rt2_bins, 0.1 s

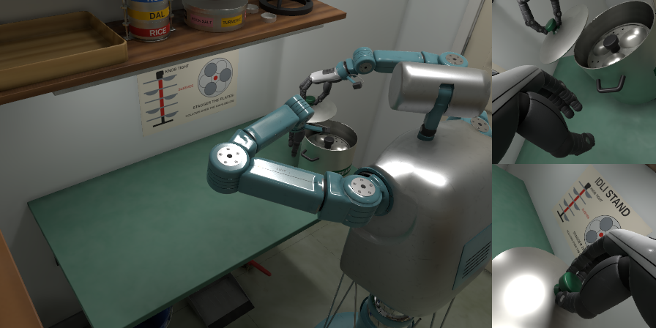R 588 -127 270, 19 16 -97, 72 65 25, 25, tips 16 29 124, 19 69 125, 3 68 125. L 432 91 241, 0 0 -100, -73 68 0, 34, tips 15 -22 124, 21 -71 126, 4 -71 125. Base. Camera -325 921 1042, 60 -51 -62, -61 -79 6

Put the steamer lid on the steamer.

0 109 129 127 128 128 125 228 128 128 128 128 128 128 128 128 128 128 128 128 128 128 128 163 128 128 128 128 128 128 128 128 128 128 128 128
